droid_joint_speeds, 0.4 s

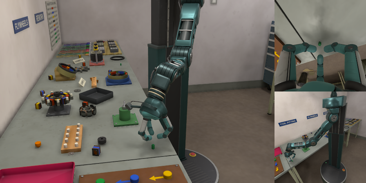R joints 48 38 59 -17 -61 -152, 440 -439 826, 0 0 -100, -31 95 0, 24, tips 0 -20 136, 17 10 136, -18 10 137. Torso joints 671. Base. Camera 1178 -875 1321, -84 42 -34, 46 89 -2

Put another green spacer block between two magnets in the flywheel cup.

[0.00, 0.00, -0.06, 0.02, 0.07, -0.05, 0.84, 0.000, 0.000, 0.000, 0.000, 0.000, 0.000, 0.000, 0.000, 0.000, 0.000, 0.000, 0.000, 0.000]
